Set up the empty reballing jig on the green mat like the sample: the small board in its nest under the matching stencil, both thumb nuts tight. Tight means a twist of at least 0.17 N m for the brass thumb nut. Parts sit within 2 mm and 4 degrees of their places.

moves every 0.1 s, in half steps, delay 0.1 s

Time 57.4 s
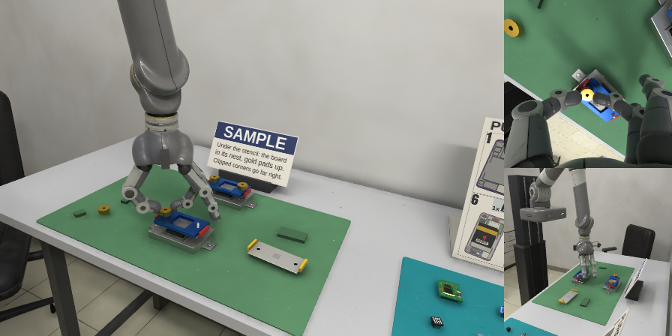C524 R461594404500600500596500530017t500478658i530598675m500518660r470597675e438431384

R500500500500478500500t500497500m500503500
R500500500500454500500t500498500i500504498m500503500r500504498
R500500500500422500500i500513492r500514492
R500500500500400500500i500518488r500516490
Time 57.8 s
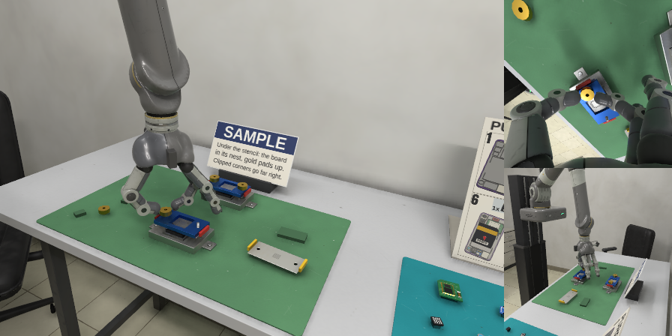C524 R461594404500600500584500555022t500476658i530602673m500521660r470601673e439431383

R500500500500396500500i500517488r500516489
R498500501500396500500i500512491r500513490
R498500501500394500500r500509493
R500500500500396500500t500501500i500504497r500505496
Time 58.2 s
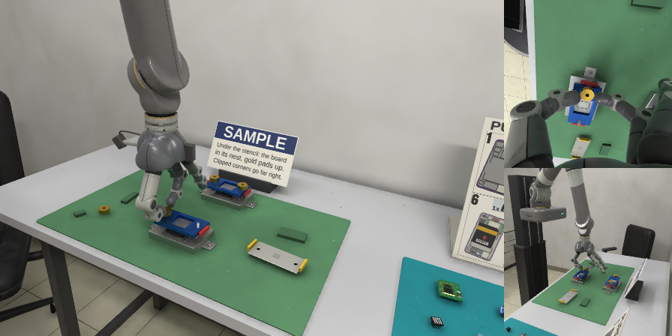C524 R460594404500600500507500600022t500476658i530622659m500521660r470622659e444431377

R500500500500396500500r500503498
R499500498500396500500
R499500498500396500500
R499500498500398500500
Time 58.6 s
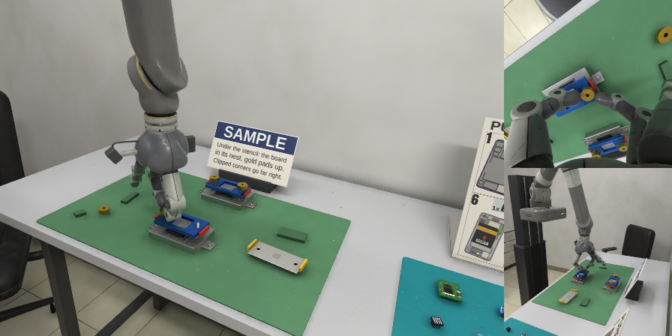C524 R460594404500600500440500580022t500476658i530624657m500521660r470625657e448432372

R500500500500396500500
R500500500500396500500
R500500500500396500500
R499500498500398500500
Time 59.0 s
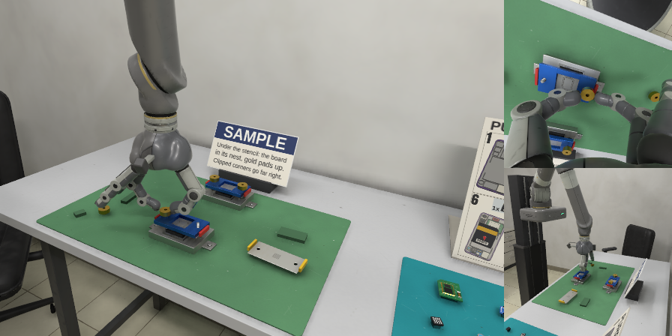C524 R460594404500600500401500511022t500477658i530624657m500521660r470625657e454434366

R499500498500400500500
R500500500500400500500
R502500499500402500500
R502502499500402500500e527520462
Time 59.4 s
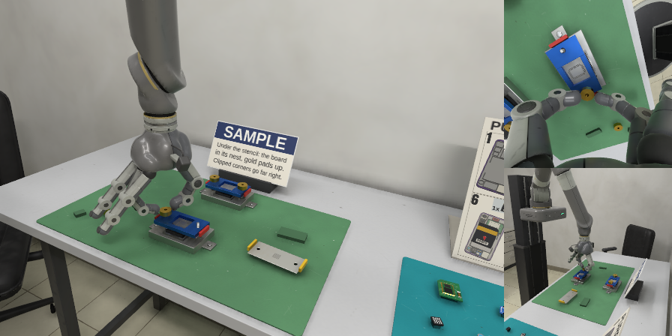C524 R460594403500600500429500430022t500477658i530624657m500521660r470625657e459437358

R500502500500402500500e543538436
R502500499500414500500e538536439
R502498499500452500500
R499500503500486500500
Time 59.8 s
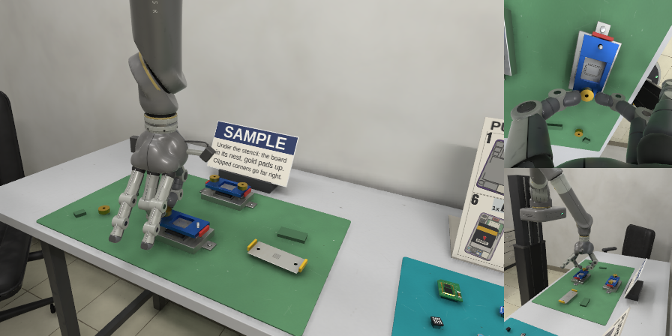C524 R460594403500600500481500402022t500476658i530624657m500521660r470625657e466443348

hold
hold
R501500497501504502500t500505500m500495500
R499500498500506500500
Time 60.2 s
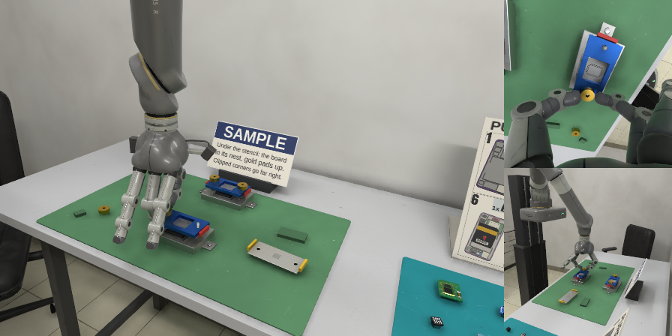C524 R460594403500600500481500402021t500477658i530624657m500521660r470625657e466443349

R500500500500508500500t500501500m500495500
R499500498500518500500m500498499
R499500498500548500500t500503498i500497503m500495497r500498502e500500500
R500502500500578500500i500493506r500496504
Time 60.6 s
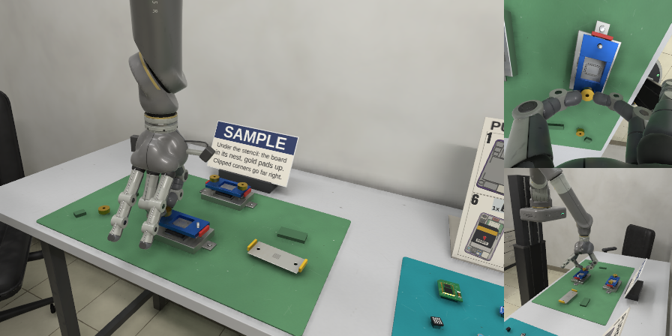C524 R460594403500600500462500408017t500478659i530624658m500518660r470624657e465443348

R500502500500594500500t500504498m500495498r500495504e475474541
R499502498500600500500t500505498m500494498r500495504e451456577
R500502500499604498500i500494504m500493497r500494505e445458579
R500500500500606500500t500506497i500493505m500492497r500492506
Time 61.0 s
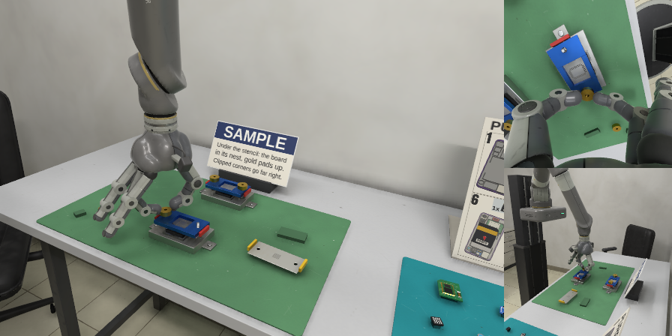C524 R460594404500600500413500450017t500478658i530617663m500518660r470619662e460438357

R500500500500606500500i500492505e471486539
R501500502500606500500i500492505m500491496
R501500502498606501500t500507496i500492505m500490495r500495503
R501500502500606500500i500492505m500489495r500494504
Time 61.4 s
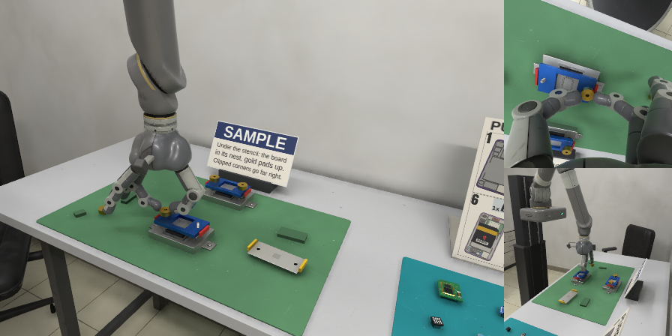C524 R460594404500600500408500540017t500478658i530607670m500518660r470610668e452433368

R503502501500608500500t500508496i500492504m500488495r500493504
R503502501500606500500i500494503m500488494r500493504
R503500501500606500500i500494503r500494503
R503502501500606500500r500494503
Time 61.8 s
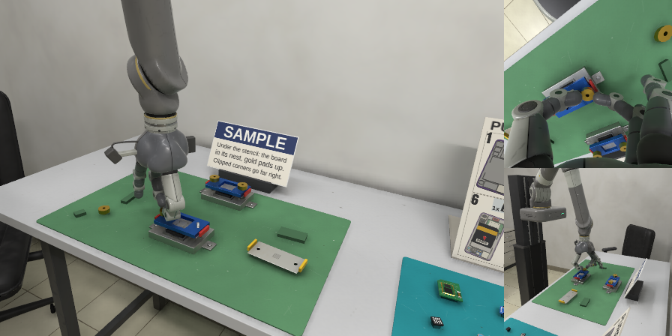C524 R460594404500600500459500591017t500478658i530599674m500518660r470603673e448432373

R503502501498606501500
R503502501498606501500i500498501r500495502
R502502499499606498500
R502502499499606498500
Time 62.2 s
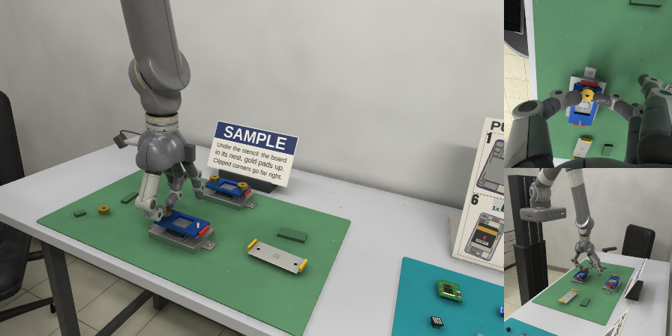C524 R460594404500600500549500587017t500478658i530595676m500518660r470596676e441431380

R502502499500606500500
R502502499500606500500
R502502499500578500500
R502502499500534500500
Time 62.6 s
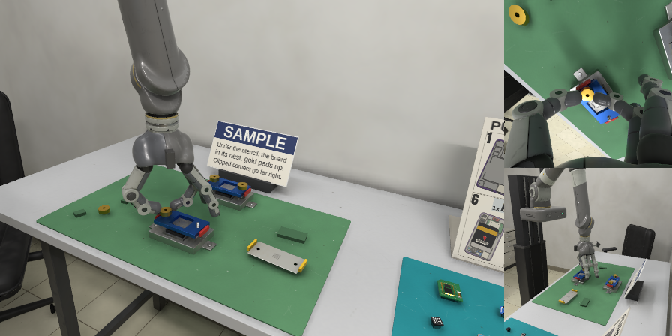C524 R461594404500600500595500531017t500478658i530595676m500518660r470595676e438431385

hold
hold
R502502499500494500500t500506497m500492496r500499500
R502502499500490500500t500502499m500497499r500499500
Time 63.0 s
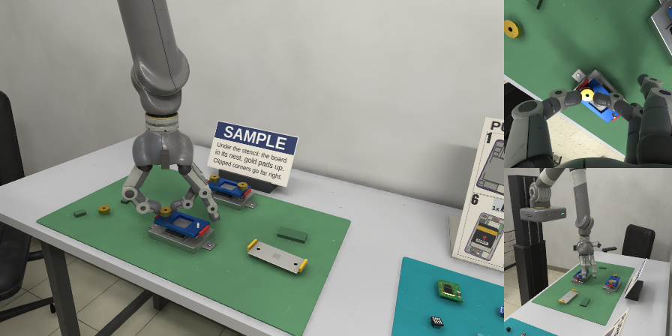C524 R461594404500600500596500528017t500478658i530595676m500518660r470595676e437431385

R502502499500482500500t500499500m500501500r500501500
R502502499500466500500t500497500m500503500r500501500
R500502500500436500500
R500500500500406500500
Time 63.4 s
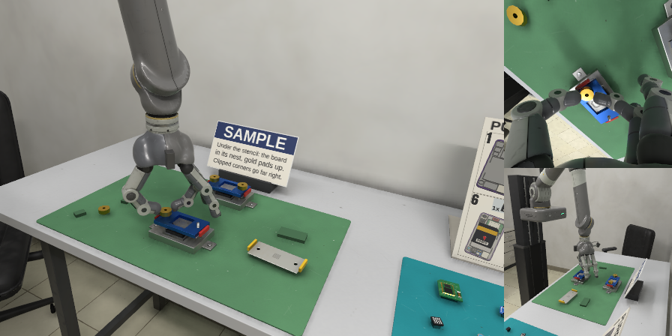C524 R461594404500600500588500547020t500476658i530595676m500520660r470596676e438431384

R498500501500394500500
R497500499500394500500i500507497r500507497
R497500499500396500500t500501500i500517491r500516491
R500500500500396500500i500522486r500517490
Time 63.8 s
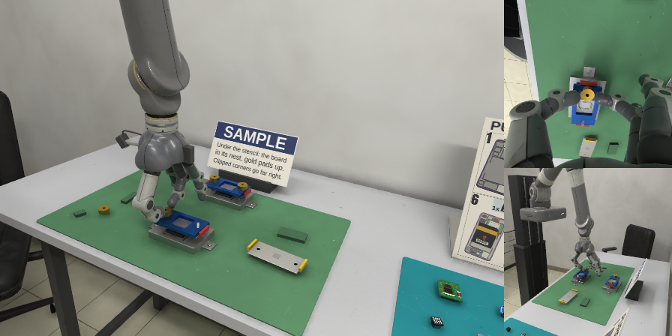C524 R460594404500600500518500598023t500475658i530603673m500521660r470603672e443431378

R500500500500396500500t500501500i500519487r500516489
R500500500500396500500i500512491r500514490
R499500498500396500500i500507494r500510492
R499500498500396500500i500503497r500506495
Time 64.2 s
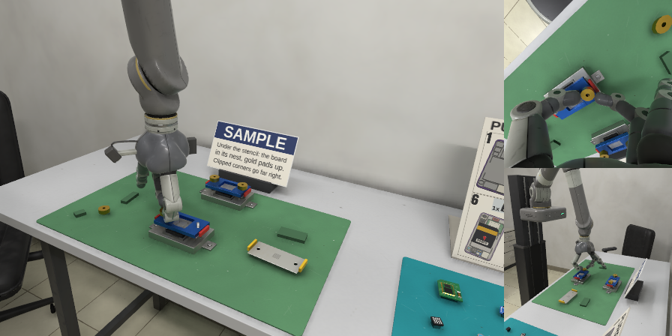C524 R460594404500600500449500586022t500476658i530622660m500521660r470621660e447432374

R499500498500396500500i500503497
R500500500500396500500i500505496r500504496
R500500500500396500500
R500500500500396500500i500503497
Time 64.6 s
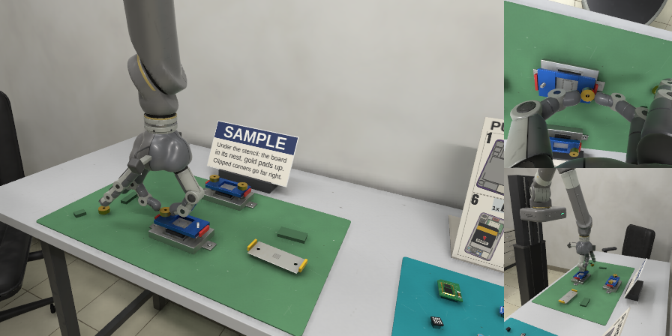C524 R460594404500600500401500511022t500476658i530624657m500521660r470622660e454434366

R499500498500396500500r500503497
R502500499500396500500
R502500499500398500500
R500500500500400500500e523516467
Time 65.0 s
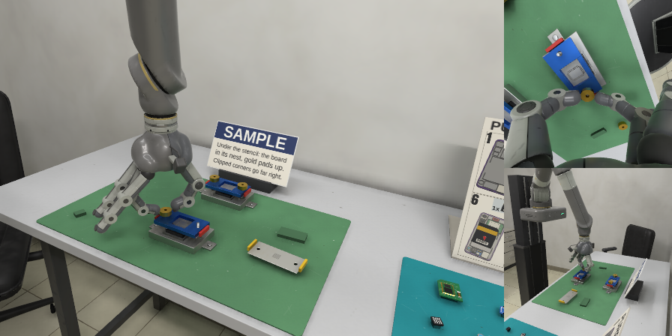C524 R460594403500600500424500435022t500476658i530625657m500521660r470621660e458437360

R499500498500402500500r500503497e536530446
R502500499500406500500e542538434
R502500499500436500500
R501500502500474500500r500503497
